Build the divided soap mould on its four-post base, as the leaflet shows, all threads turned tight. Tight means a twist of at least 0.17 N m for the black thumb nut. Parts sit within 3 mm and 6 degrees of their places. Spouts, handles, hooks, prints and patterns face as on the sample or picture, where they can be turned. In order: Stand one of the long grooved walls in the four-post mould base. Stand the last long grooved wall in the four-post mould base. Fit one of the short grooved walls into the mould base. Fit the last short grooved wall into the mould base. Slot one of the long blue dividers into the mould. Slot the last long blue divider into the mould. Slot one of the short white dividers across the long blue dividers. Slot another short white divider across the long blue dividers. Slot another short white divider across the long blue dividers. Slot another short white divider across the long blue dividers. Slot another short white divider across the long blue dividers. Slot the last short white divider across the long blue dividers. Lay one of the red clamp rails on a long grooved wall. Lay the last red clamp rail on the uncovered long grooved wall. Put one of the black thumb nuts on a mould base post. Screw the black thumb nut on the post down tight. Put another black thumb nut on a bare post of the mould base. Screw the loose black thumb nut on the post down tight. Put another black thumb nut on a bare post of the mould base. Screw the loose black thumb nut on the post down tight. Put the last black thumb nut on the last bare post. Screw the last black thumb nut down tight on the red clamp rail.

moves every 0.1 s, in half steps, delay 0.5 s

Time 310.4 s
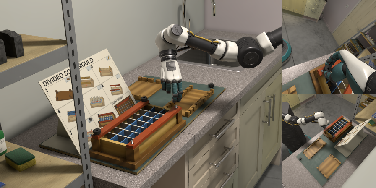C523 R522669637500600500511500401017t515528624i524559626m506561625r490543556l478542551e594636660

hold
hold
R503500503501500502500
R504506505
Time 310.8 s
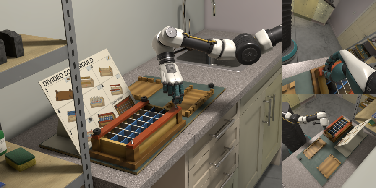C523 R522672637501600500523500403017t515528624i524559626m506561625r490543556l478542551e591632657

R506508504
R505508502
R504502498
R501500497
hold
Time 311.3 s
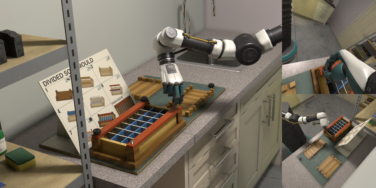C523 R522672637500600500523500403017t515528624i524559626m506561625r490543556l478542551e591632657

R503498501
R504500500
R504504500
hold
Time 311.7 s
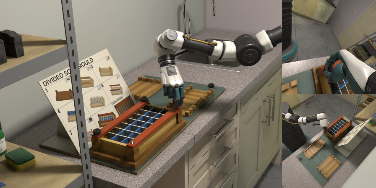C523 R522674638500600500523500403017t515528624i524559626m506561625r490543556l478542551e592633658

hold
hold
R504496498501514502500t501514496i498492497m500494497
R502496499501532502500t500511497i499493498m500495498
